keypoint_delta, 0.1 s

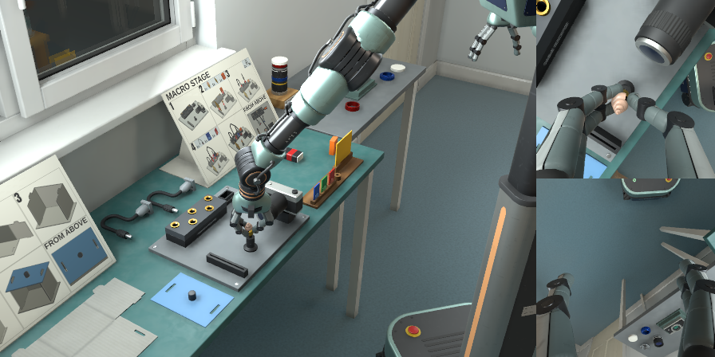R 688 715 1786, 0 100 0, -97 0 -23, 126, tips 0 -75 146, 12 74 147, -12 74 147. L -42 946 1217, -3 95 30, 100 4 -3, 5, tips 0 10 144, 12 -11 146, -12 -13 146. Base. Camera 1744, 0 55 84, 100 0 0

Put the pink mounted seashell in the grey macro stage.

R500500500500500500500500500 L500503498493500499503500499t500489495i500509497m500512495 B500500500
